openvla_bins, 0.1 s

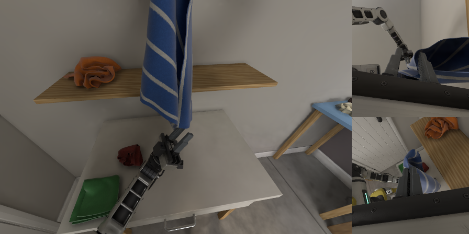R 27 -283 155, -75 47 47, 14 -58 80, 2. L 30 44 379, 60 -71 -36, -31 -62 72, 33. Base. Head -9 41. Camera 1355, 0 -75 -66

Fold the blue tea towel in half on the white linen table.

128 128 128 128 128 128 0 128 125 125 129 129 127 77 128 128 128 128 128
